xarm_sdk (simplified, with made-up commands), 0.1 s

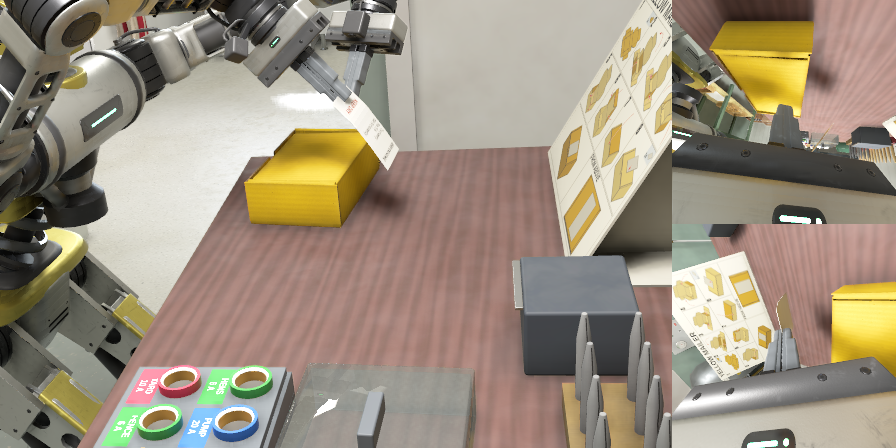R 460 11 1007, 68 0 -73, -73 0 -68, 0. L 431 173 956, -18 -59 -79, 96 -29 0, 0. Base. Camera 793 -1135 1377, -27 86 -42, 96 25 -9
right.set_servo_cartesian([460.3, 11.0, 1006.8, -137.3, 0.0, -89.9])
right.set_gripper_position(0)
left.set_servo_cartesian([431.1, 173.1, 956.0, -179.8, 38.0, 73.4])
left.set_gripper_position(0)
base.move(0.0, 0.0, 0.0)

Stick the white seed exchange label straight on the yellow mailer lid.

right.set_servo_cartesian([422.2, 56.3, 1003.1, -137.7, 0.1, -90.9])
left.set_servo_cartesian([431.1, 173.0, 955.7, -179.8, 38.0, 73.4])
